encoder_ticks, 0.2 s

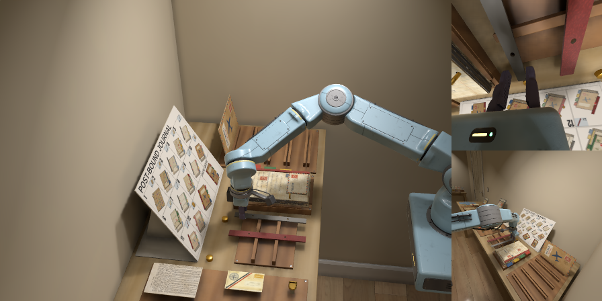R joints 27 73 61 76 -86 79 18, 683 24 38, 0 2 -100, 2 100 2, 27. Torso joints 584. Base. Camera 455 1249 1240, 17 -78 -61, -98 -17 -5
2356,2878,2740,2918,1069,2944,2254,27,584,0,0,2048

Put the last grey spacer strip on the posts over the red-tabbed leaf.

2393,2854,2751,3021,1061,2912,2325,27,584,0,0,2048
